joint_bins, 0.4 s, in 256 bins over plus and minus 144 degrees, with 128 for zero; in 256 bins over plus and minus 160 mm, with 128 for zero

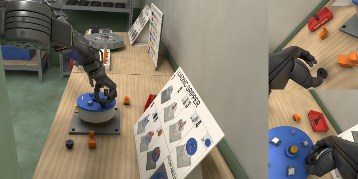R joints 105 24 -123 102 71 -48 67, 519 -39 981, -17 -7 -98, 91 37 -18, 27, tips 11 20 105, 20 59 105, 5 59 105, -8 34 50, -18 33 45. L joints 82 62 -112 118 31 -54 82, 487 241 912, 0 0 -100, -100 0 0, 34, tips 12 -16 104, 19 -62 105, 5 -63 105, -8 -34 55, -18 -33 50. Torso joints 789. Base. Camera 538 -916 1447, 10 90 -43, 99 -8 7

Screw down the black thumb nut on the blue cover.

118 131 140 118 155 123 59 85 128 128 128 128 128 128 128 129 128 128 128 128 128 128 128 128 128 128 128 128 128 128 108 128 128 128 128 128 128 128 128 128 128 128 128 128 128 128 130 128 128 128
